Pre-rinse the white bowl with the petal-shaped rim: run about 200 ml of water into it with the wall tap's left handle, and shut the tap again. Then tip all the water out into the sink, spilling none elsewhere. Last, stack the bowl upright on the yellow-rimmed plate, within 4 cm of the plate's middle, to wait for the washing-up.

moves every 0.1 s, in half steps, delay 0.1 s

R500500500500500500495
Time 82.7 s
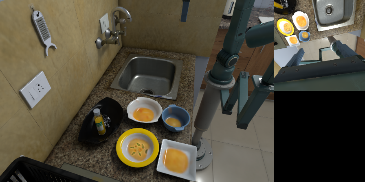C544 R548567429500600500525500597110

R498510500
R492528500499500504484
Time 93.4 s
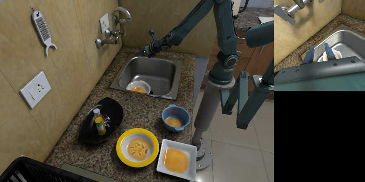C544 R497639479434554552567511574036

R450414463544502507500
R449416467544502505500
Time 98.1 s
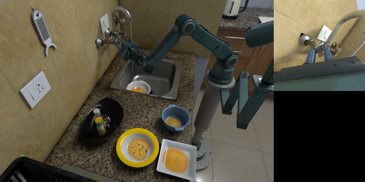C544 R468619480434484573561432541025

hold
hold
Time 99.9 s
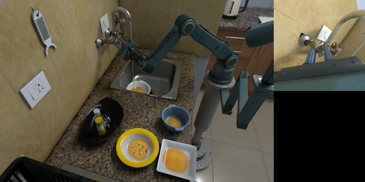C544 R468619480434484573561432540025

hold
hold
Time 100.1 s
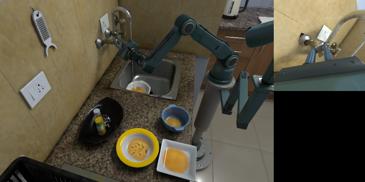C544 R468619480434484573561432540025

hold
hold
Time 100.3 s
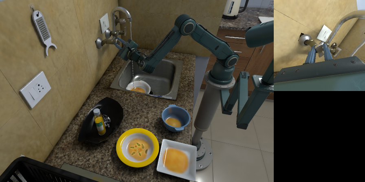C544 R468619480434484573561432540025

hold
hold
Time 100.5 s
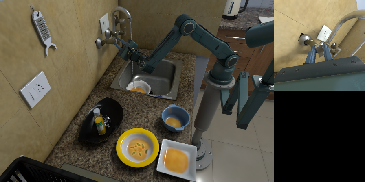C544 R468619480434484573561432540025

hold
hold
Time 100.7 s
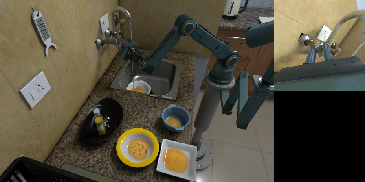C544 R468619480434484573561432540025

hold
hold
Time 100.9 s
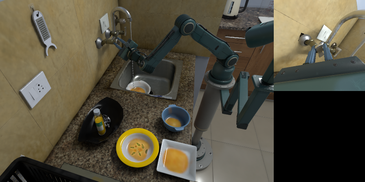C544 R468619480434484573561432540025

hold
hold
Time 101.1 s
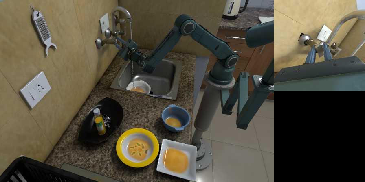C544 R468619480434484573561432540025

hold
hold
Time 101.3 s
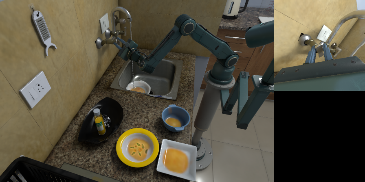C544 R468619480434484573561432540025

hold
hold
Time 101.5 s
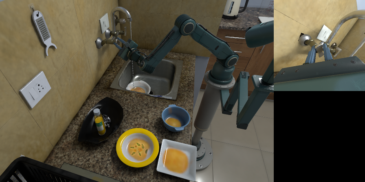C544 R468619480434484573561432540025

hold
hold
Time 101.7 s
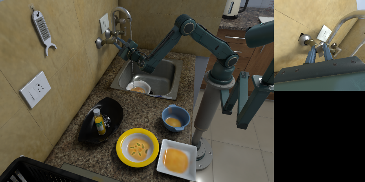C544 R468619480434484573561432540025

hold
hold
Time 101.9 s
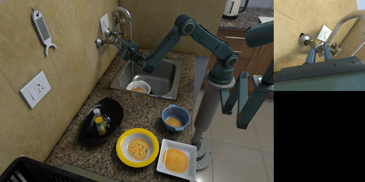C544 R468619480434484573561432540025

hold
hold
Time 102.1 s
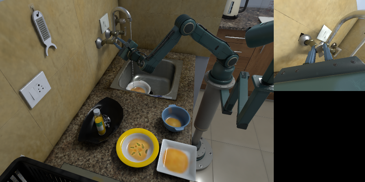C544 R468619480434484573561432540025

hold
hold
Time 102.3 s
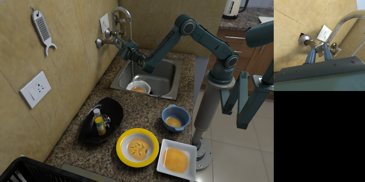C544 R468619480434484573561432540025

R499504496500500498500
R500502498486500503500
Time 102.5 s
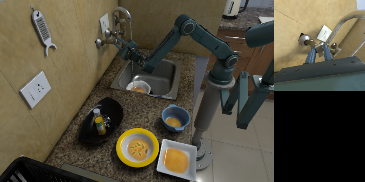C544 R468619480434484573561432540025

R500500500471500506500
R501498504459498510500
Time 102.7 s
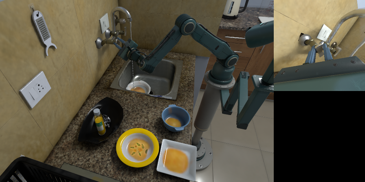C544 R468619480435487575562435543025

R501496506458498513500
R501496506458498513500
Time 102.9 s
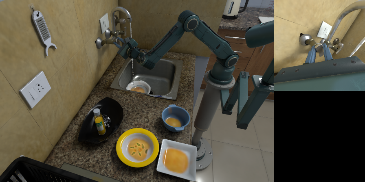C544 R468619481435496576564443552025

R502496508458498513500
R502496508456498513500
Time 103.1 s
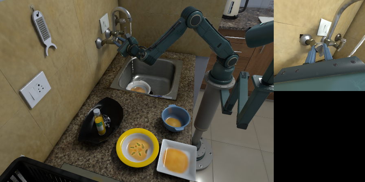C544 R468619481435504576566453559025

R502498508458498513500
R502498508458498513500
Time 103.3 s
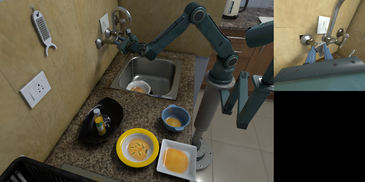C544 R468618482435513575568465565025

R502498508460498512500
R502498508467498511500
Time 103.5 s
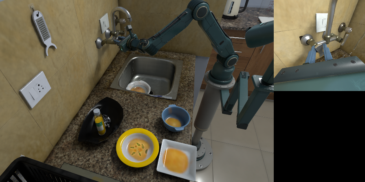C544 R468618483434520572569477569025

R501498506477498509500
R501498504487498505500
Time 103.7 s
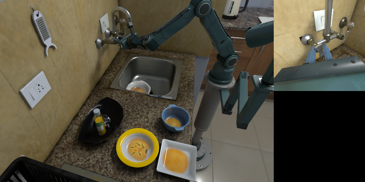C544 R469618483434526570569486571025

hold
hold
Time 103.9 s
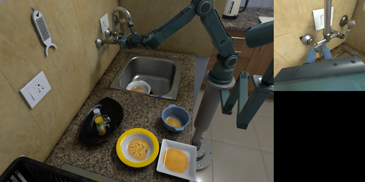C544 R469618483433528569569487572025

hold
R500500500500500500500
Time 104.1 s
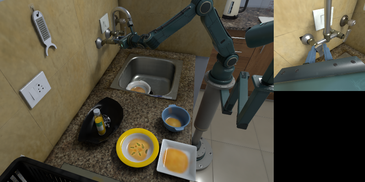C544 R469618483433528569569487572025

hold
hold
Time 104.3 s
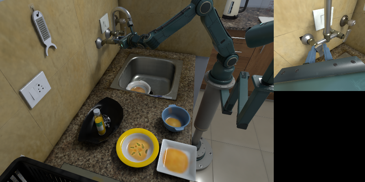C544 R469618483433528569569487572025

hold
R500500500500500500515
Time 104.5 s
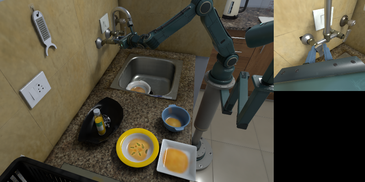C544 R469618483433528569569487572025

hold
hold
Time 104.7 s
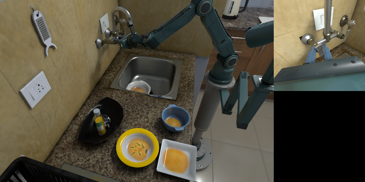C544 R469618483433528569569487571025

hold
hold
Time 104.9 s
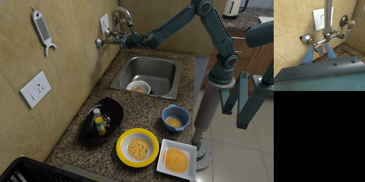C544 R469618483433528569569487571040

R511496492497500505500
R523490481495500505500
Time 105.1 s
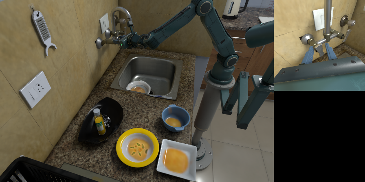C544 R469618483433528569569487572040

R544488465495500503500
R561494457492500500500
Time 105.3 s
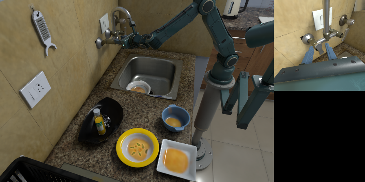C544 R472617481433528568569490572040

R570524474481498498500
R572558504466498495500
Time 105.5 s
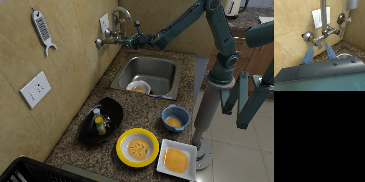C544 R479617476432530567569493572040

R570582525458498492500
R566588532456498493497
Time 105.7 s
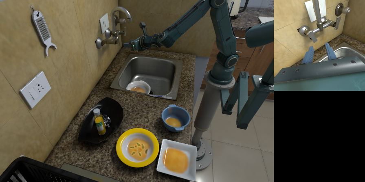C544 R486624478432540562568501573040

R564590534456496493500
R564590534455496491500
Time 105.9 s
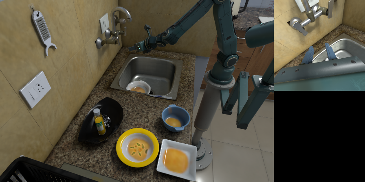C544 R492633481433551554567511573040

R563590530455496491500
R561592531455498491500
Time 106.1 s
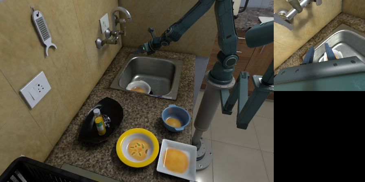C544 R499643484434560545567520572037

R557594529456498493500
R555596528456496493500
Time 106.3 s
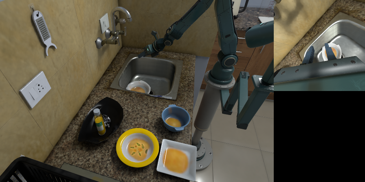C544 R505652487436568534567529568037

R552600526456496493500
R548598525458496492500
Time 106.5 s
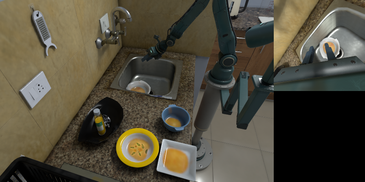C544 R511662490437574522567538564037

R544600524458496492500
R539600523458496494500
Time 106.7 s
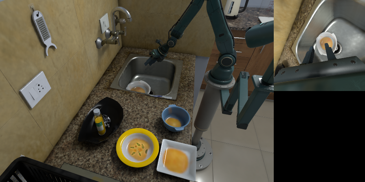C544 R515672493439578510567545559037

R537602523458498494500
R535602522458498494500
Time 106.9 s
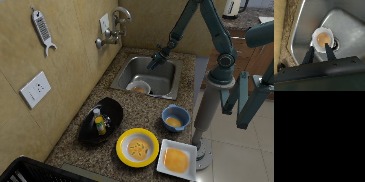C544 R519683495440580498568552552037

R533600520460496494500
R530600518462496493500
